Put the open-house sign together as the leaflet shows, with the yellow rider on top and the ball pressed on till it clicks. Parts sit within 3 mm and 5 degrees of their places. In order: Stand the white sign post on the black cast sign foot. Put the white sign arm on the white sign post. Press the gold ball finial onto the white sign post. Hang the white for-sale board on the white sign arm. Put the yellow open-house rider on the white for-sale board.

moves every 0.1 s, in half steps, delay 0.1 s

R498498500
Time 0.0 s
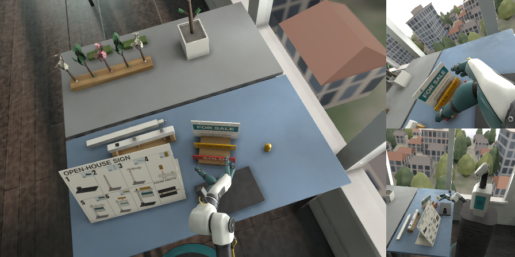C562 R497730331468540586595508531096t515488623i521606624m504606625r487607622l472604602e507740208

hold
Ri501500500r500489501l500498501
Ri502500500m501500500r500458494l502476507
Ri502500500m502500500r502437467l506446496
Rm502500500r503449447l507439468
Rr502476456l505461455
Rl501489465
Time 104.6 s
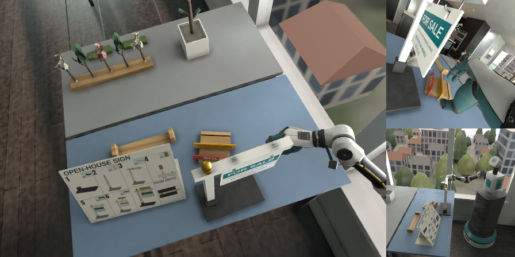C562 R553736349446584499418447521048t515515624i524578625m506579625r490540566l479539559e650729293

B546467539
B548466541
B547467540
B544469538
B540472534
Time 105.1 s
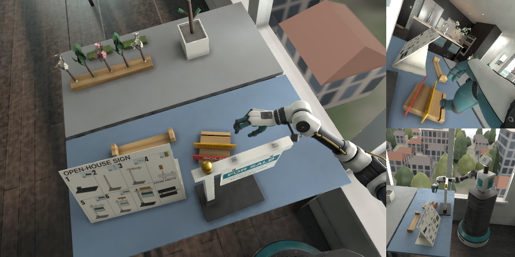C562 R523737369447584491415448510048t515515624i524578625m506579625r490540566l479539559e627729326

B532477528
B523483520
B513490511
hold
hold
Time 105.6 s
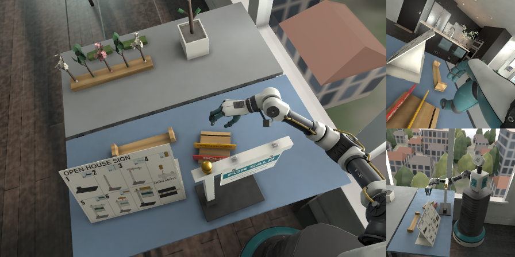C562 R506737378448584487415448503048t515515624i524578625m506579625r490540566l479539559e616729340

hold
hold
hold
hold
hold
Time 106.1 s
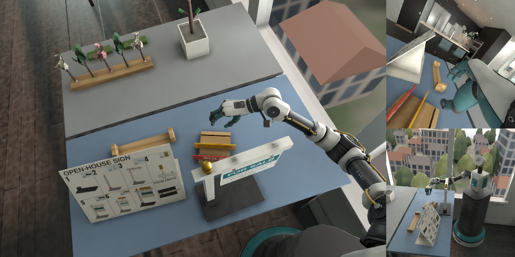C562 R506737377448584487415448504048t515515624i524578625m506579625r490540566l479539559e615729340

hold
hold
hold
hold
R498502494510492500500
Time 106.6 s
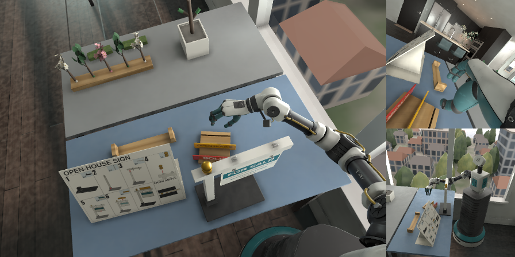C562 R506737377448584487415448504048t515515624i524578625m506579625r490540566l479539559e615729340

R498510489520482501500
R497522485533468502500
R495530482541458504500
R497534481548452506500
R497538481552448509500
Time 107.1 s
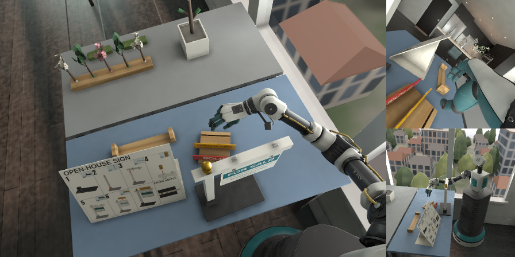C562 R505743375448585497420449467048t515515624i524578625m506579625r490540566l479539559e610731339

R499540481552446509500
R502542482552446509500
R503540483553446510500
R504542485551444511500
R504542485551444511500
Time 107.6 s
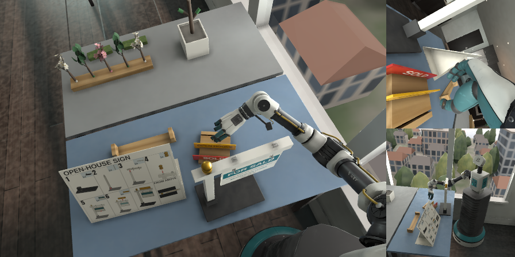C562 R505754371439579507450469419048t515515624i524578625m506579625r490540566l479539559e602732337

R505540487548446511500
R505534489543452510500
R504528492534460508500
R504520492526470506500
R503512493518480505500
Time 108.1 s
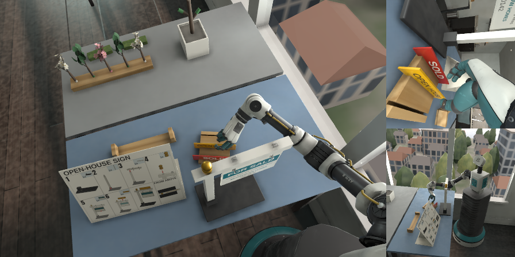C562 R506762369430571507486496401048t515515624i524578625m506579625r490540566l479539559e596733335

R502504496509488503500
hold
hold
hold
R495512496t500506500i500495500m500494500
R488528496501500497500i500489500m500489500
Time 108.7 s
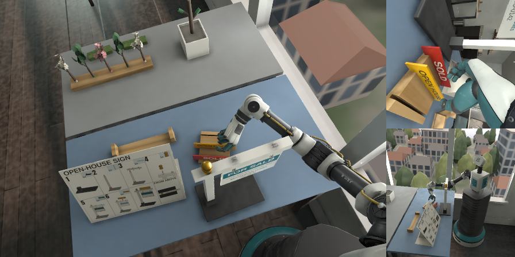C562 R506763369429570506491500400048t515515624i524578625m506578625r490540566l479539559e594733335

R482544498t500506500m500495500
R481544501t500505500i500496500m500495500
R484538498t500504500i500498500
R489526498t500501500i500501500m500499500
R496512498t500506499i500496500m500497499r500500499l500500499
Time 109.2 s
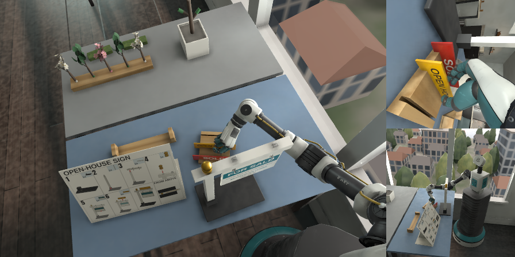C562 R502773369430571506491500400030t515524625i524568625m506569625r490540566l479539559e587734332

R499502498t500501500i500501500m500499500r500501500l500500501
Rt501507499i500498500m500496499r500500499l500500499
Rt500499500i500501500m500501500r500500501l500500501
hold
Rt500503501i500496501m500496501
Rt500503500i500496500m500496500
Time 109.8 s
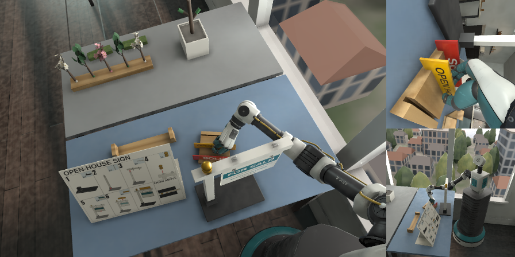C562 R501775370430571507491500400026t515526624i524567625m506568625r490540566l479539560e586734332

Rt500505500i500495500m500495500
Rt500505500i500494500m500495500
Ri500495500
Rt500504500i500494500m500495500
Rt500505500i500494500m500495500
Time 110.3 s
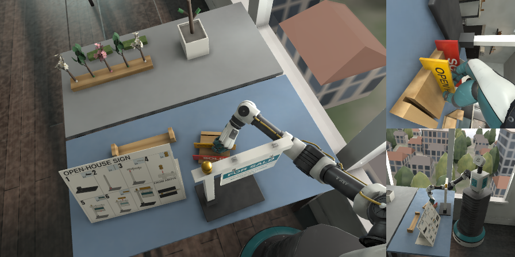C562 R501775370430571507491500400011t515534625i524559626m506560625r490540567l479539560e586734332

Rt500505500i500494500m500495500
Rt500505500i500494500m500495500
Rt499500500i500498500m500495500
Rt500505498i499497498m500499499r500500499l500500499
Rt501510497i498495498m500498498r500500497l500500498
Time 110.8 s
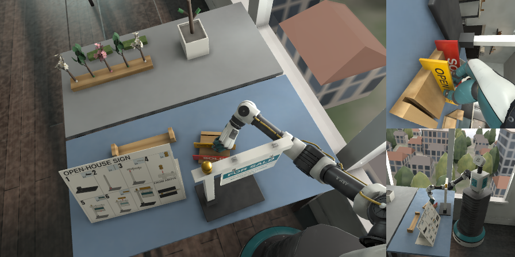C562 R501775369430571507491500400003t515536625i524554626m506553626r490540567l479539560e586734332

Rt501514495i498494497m499497497l501500497
R501496497t501512496r500500497
Rt501512496i499492497m499494497r500500497l501501497
Rr500500497
R501488497r500500497l500500498
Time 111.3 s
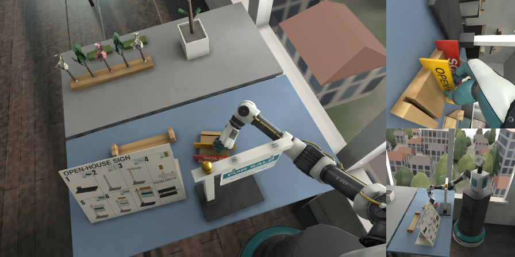C562 R501775370430571507491500400000t515538624i524554626m506554625r490540562l479540556e586734332

R501476497m500495498r500500497l500500498
R502460499
R503448498r500501497l500501498
R503444498
R501450497
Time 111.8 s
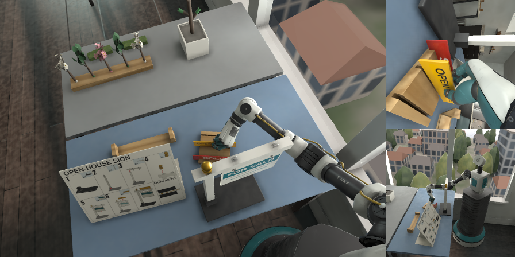C562 R501766370430571507491501400000t515538624i525553626m506554625r490541558l479540553e588733333

R499464496r499501499l500501498
hold
R501492497
Rr500501499
hold
